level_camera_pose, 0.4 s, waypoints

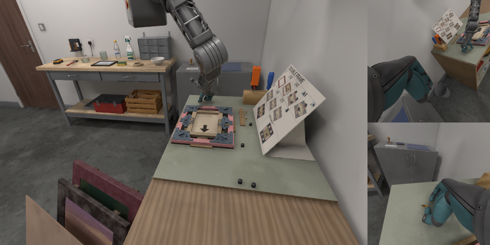R 98 533 1140, -29 91 29, 70 0 72, 10, tips 18 29 106, 17 65 108, 6 44 74, -10 40 66. L 52 146 1596, 0 100 0, -80 0 59, 0, tips 21 -44 80, 17 -48 125, 6 -44 75, -10 -40 66. Base. Camera 1392, -2 52 86, 100 5 0
R525633535471591529570500572010t500500500i500500500m500500500r500500500 L513537649500600500420500559000t500500500i500500500m500500500r500500500 B500500500

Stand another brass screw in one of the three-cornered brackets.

R523635536470591528568500573011t500500501 Lt500499500i500501500m500500501r501500501
